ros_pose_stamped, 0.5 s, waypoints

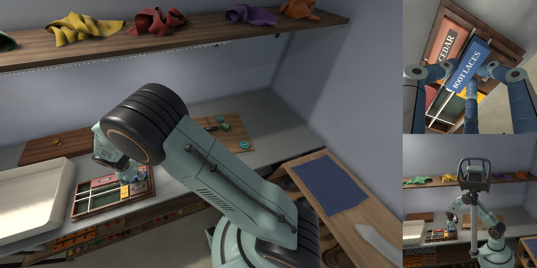R 381 402 88, 7 0 -100, -100 0 -7, 23, tips 0 -25 146, 13 11 144, -12 11 143. Base. Head -19 53. Camera 38 186 765, 57 -19 -80, -32 -95 0
pose: {position: {x: 0.3805, y: 0.4021, z: 0.0880}, orientation: {x: -0.707, y: 0.707, z: -0.024, w: 0.023}}
gripper: {position: 0.0226}
thumb: {thumb_x: 0.0000, thumb_y: -0.0251, thumb_z: 0.1462}
index: {index_x: 0.0126, index_y: 0.0109, index_z: 0.1438}
middle: {middle_x: -0.0122, middle_y: 0.0107, middle_z: 0.1435}
base: {forward: 0.0000, left: 0.0000, turn_left: 0.000}
head: {pan: -0.323, tilt: 0.921}

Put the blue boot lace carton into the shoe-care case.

pose: {position: {x: 0.3823, y: 0.4015, z: 0.0805}, orientation: {x: -0.707, y: 0.707, z: -0.024, w: 0.023}}
gripper: {position: 0.0077}
thumb: {thumb_x: 0.0000, thumb_y: -0.0154, thumb_z: 0.1426}
index: {index_x: 0.0091, index_y: 0.0050, index_z: 0.1412}
middle: {middle_x: -0.0090, middle_y: 0.0039, middle_z: 0.1406}
base: {forward: 0.0000, left: 0.0001, turn_left: 0.000}
